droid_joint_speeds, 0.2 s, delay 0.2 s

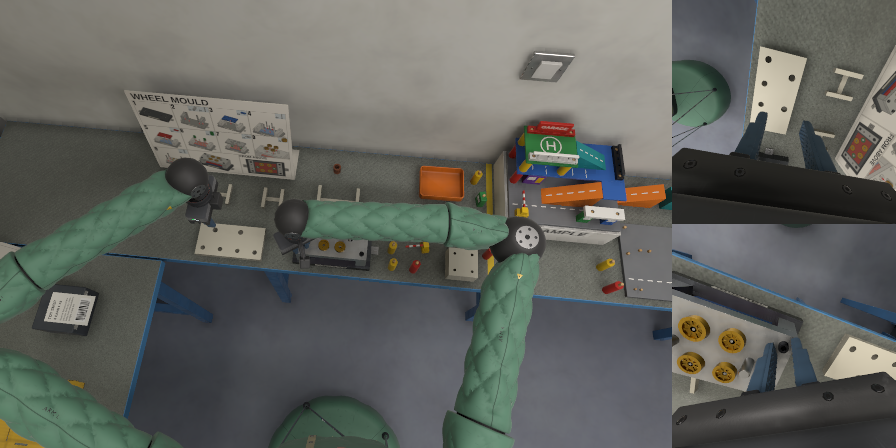R joints 96 22 -89 110 96 -91 60, 645 87 100, 0 0 -100, -47 88 0, 20. L joints 129 54 -123 111 -70 82 134, 710 309 171, 0 -1 -100, 99 -10 0, 42. Torso joints 495. Base. Camera 280 -7 1248, 35 0 -94, 0 -100 0

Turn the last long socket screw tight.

[-0.07, 0.00, 0.04, 0.01, -0.06, -0.03, -2.08, 0.82, -0.01, 0.00, -0.01, 0.01, -0.01, -0.02, 0.00, 0.62, 0.013, 0.000, 0.000, 0.00]
